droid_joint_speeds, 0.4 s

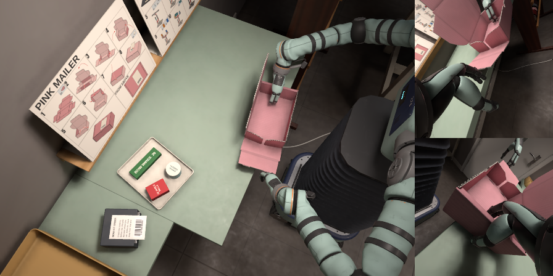R joints 44 32 -47 84 100 -82 -30, 445 -69 16, 1 -6 -100, -10 99 -6, 42, tips 12 11 104, 18 65 105, 4 66 105. L joints 5 88 -37 128 60 -31 25, 326 310 53, 0 0 -100, -79 61 0, 57, tips 12 -5 104, 18 -74 105, 4 -74 105. Torso joints 300. Base. Camera 398 684 1178, 17 -36 -92, -90 -44 1

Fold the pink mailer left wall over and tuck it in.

[-0.01, -0.01, 0.00, -0.03, -0.01, 0.01, -0.03, 0.47, 0.000, 0.000, 0.000, 0.000, 0.003, 0.001, 0.000, 0.003, 0.002, 0.02, -0.02, -0.02, -0.02, 0.03, 0.00, -0.03, 0.28, 0.000, 0.000, 0.000, 0.000, 0.000, 0.000, 0.000, 0.000, 0.000, -0.001, 0.000, 0.000, 0.000]
